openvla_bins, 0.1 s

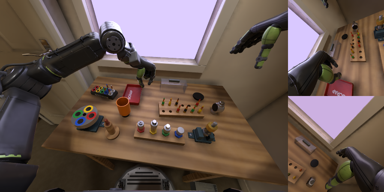R 359 -139 341, 0 70 71, 0 -71 70, 96, tips 15 -12 123, 21 106 124, 4 106 125, -13 107 122, -28 104 102. L 10 -56 438, 1 70 71, -87 36 -35, 10, tips 15 -29 125, 15 -64 126, 7 -44 75, -9 -40 66, -21 -39 60. Camera 412, 0 -70 -72

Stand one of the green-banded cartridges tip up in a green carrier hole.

128 128 128 128 128 128 255 128 128 128 128 128 128 128 128 128 128 128 128 128 128 128 146 132 124 128 125 126 25 128 128 128 128 128 128 128 128 128 128 128 128 128 128 128
